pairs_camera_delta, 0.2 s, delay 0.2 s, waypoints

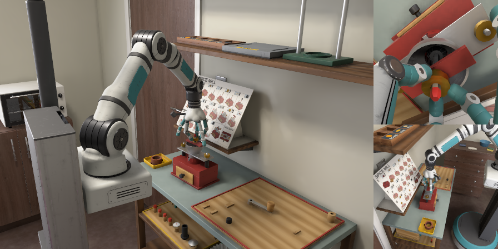R 39 60 1605, 3 95 32, 76 -23 61, 28, tips 0 -21 145, 90 -29 145, 13 19 145, -13 18 146, -98 -31 142. Camera 818, 0 -94 -34

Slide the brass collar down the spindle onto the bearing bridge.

position x=+0 y=+10 z=+3 rotation rx=+0.6 ry=-0.2 rz=+0.4 grip=-13 thumb thumb_x=+0 thumb_y=-1 thumb_z=+0 index index_x=+0 index_y=+0 index_z=+0 middle middle_x=+0 middle_y=+1 middle_z=+0 ring ring_x=+0 ring_y=+1 ring_z=+0 little little_x=-1 little_y=+0 little_z=+0
